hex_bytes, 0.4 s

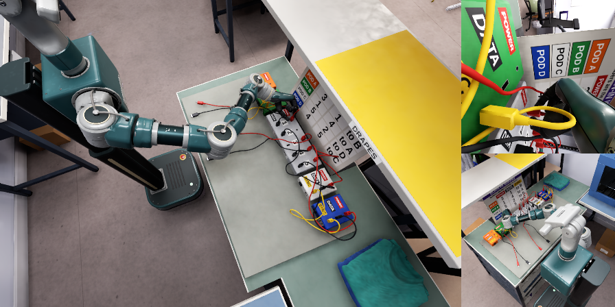R 221 833 512, 39 65 -65, 90 -11 43, 7, tips 15 32 124, 15 63 125, 6 44 74, -10 40 66, -21 39 60. Base. Camera 1723, -5 92 38, 100 5 0

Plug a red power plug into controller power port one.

7F57B16197DD88B7BFE517FE79181B7F686381A8007F380D80080081780080081A800800800
